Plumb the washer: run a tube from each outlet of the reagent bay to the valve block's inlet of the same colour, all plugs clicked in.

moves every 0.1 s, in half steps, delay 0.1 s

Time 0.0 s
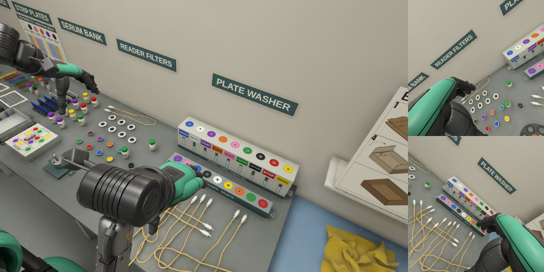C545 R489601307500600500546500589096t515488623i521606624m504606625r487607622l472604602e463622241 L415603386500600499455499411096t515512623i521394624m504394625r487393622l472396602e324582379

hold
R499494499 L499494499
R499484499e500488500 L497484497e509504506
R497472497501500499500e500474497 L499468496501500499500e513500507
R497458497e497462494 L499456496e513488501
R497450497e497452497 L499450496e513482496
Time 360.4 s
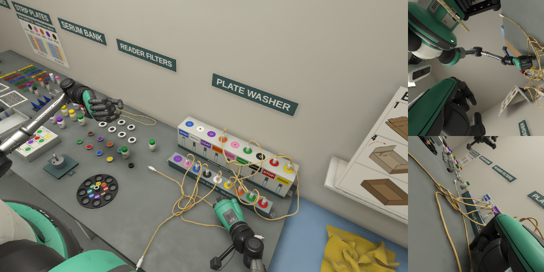C545 R527684346505582558446453570000t521544580i518547624m506544575r490540566l478539559e529622228 L440619396600491504496500600006t517468606i518438608m506456574r490460566l479461559e354635349

R506468486501500501500
R506458477
R504454470
R504454465
R503456463e501462462
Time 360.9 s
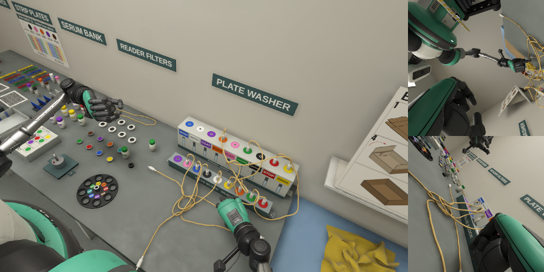C545 R529673340504581558446453570000t521544580i518547624m506544575r490540566l478539559e532613220 L440619396600491504496500600006t517468606i518438608m506456574r490460566l479461559e354635349

R500466469e498470467
R499476479e497480477
R500488489e499490490
Re499498496
hold
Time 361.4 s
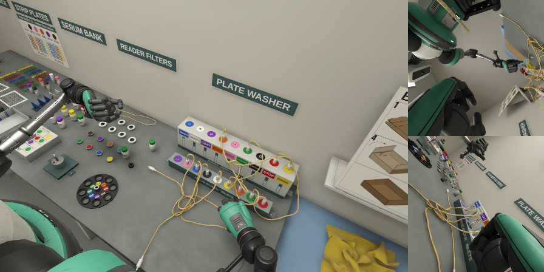C545 R529668336504581558446453570000t521544580i518547624m506544575r490540566l478539559e532608215 L440619396600491504496500600006t517468606i518438608m506456574r490460566l479461559e354635348

hold
hold
Rt500500501i499502501
Rt500501508i498513503
Rt498489532i497532505
Rt495463543i498548501
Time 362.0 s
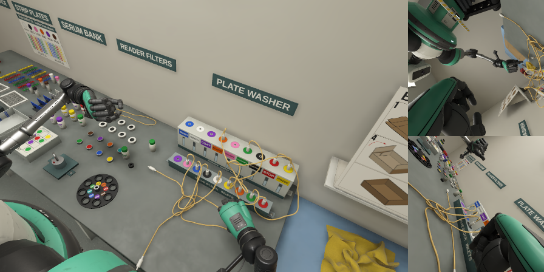C545 R529668336504581558446453570000t521545582i517550625m506544575r490540566l478539559e532608215 L440619396600491504496500600006t517468606i518438608m506456574r490460566l479461559e354635348

Rt495446532i500544496
Rt497457512i501528495l501501500
Rt499477499
Rt499491498
hold
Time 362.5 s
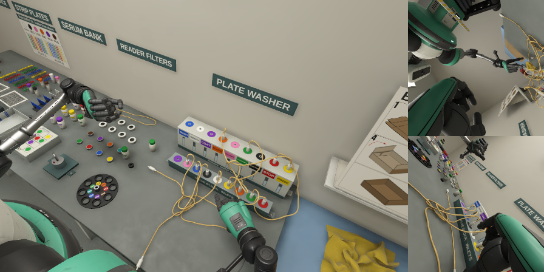C545 R529668336504581558446453570066t516492624i515604624m506544575r490540566l478539559e532608215 L440619396600491504496500600006t517468606i518438608m506456574r490460566l479461559e354635348

hold
R499498499491496494500t500509501i499495501
R496498499483490489500t500511501i499490501
R496494496472482483500t500512501i500489501e533450527
R497494492462476479500t500509498i500487496
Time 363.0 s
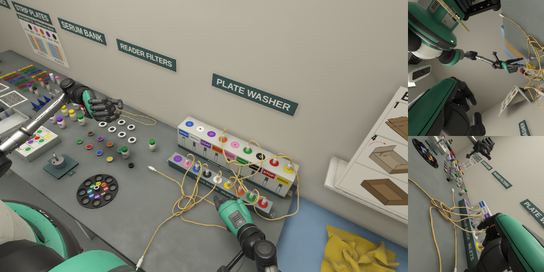C545 R528668335506585552441461571058t515498624i515597625m506544575r490540566l479539559e535604218 L440619396600491504496500600006t517468606i518438608m506456574r490460566l479461559e354635348

R500492486456470476500t500510492i500487489
R503492483455464480500t501513483i501487483
R501490482458456489500t501510485i502490487
R500490480459450496500t501510490i502490494
R500490480462444504500t501511496i501490498
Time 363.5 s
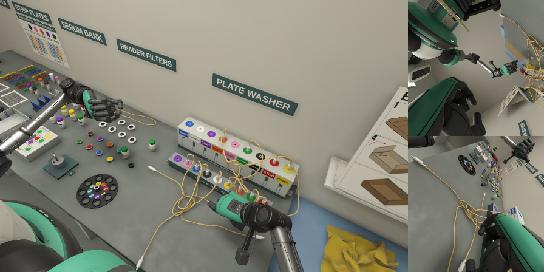C545 R528666330509598519417497555030t516515609i516577608m506544575r490540566l479539559e539602227 L440619396600491504496500600006t517468606i518438608m506456574r490460566l479461559e354635348

R500490486465440510500t501510499i501488500
R499494493468436510500t500510500i500495500
R497496503469434506500t500506500i500495500e496522612
R499502510472432503500t500504500i500496500
R499504516473430499500t500498499i500498499
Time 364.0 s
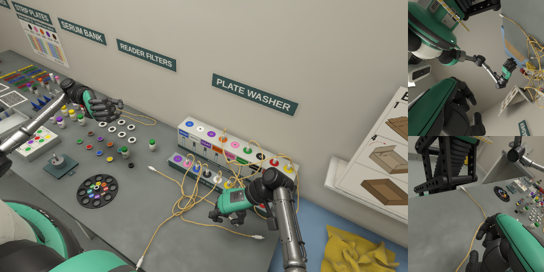C545 R528665326502599490400502503010t517529607i517565608m506544575r490540566l479539559e539611250 L440619396600491504496500600006t517468606i518438608m506456574r490460566l479461559e354635348

R496506518475430497500t500498498i501495498m500500498r500500499l500500499e481488610
R496508518476430493500t500501500i500499500m500500499r500500501l500499500e483466605
R500514520477432489500t501503500m500500501r500500501l500500501e478458599
R504520524479434487500m500500501e468466595
R507528530480438486500i500498499r500500499l501500500e456476592
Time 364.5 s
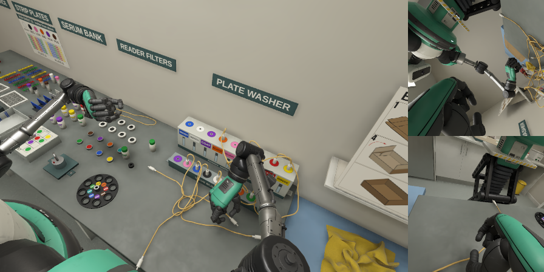C545 R529667330519594473417501444007t517530606i518562608m506543574r490540566l478539560e534607278 L440619396600491504496500600006t517468606i518438608m506456574r490460566l479461559e354635348

R509538534482444485500t500501500i500500499r500500499e447488582
R513544535486456486500i500501500e441494574
R514548534491466489500i500501500e439504564
R511546528496478493500
R507542521499490496500
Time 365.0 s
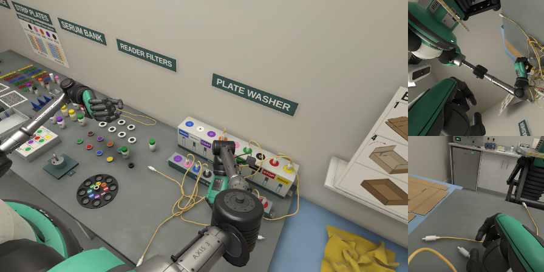C545 R533677339541587473447499415006t518531606i518562607m506543574r490540566l479539559e520604299 L440619396600491504496500600006t517468606i518438608m506456574r490460566l479461559e354635348

R506532511
R504522507501498499500
hold
hold
hold
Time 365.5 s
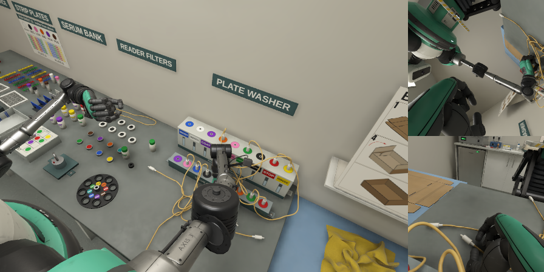C545 R535683341543586474449500414006t518532606i518562607m506543574r490540566l479539559e511608305 L440619396600491504496500600006t517468606i518438608m506456574r490460566l479461559e354635348

R500504494501504501500
R501510490501506501500
R501512484501508501500
R501512484501508501500
R501514490
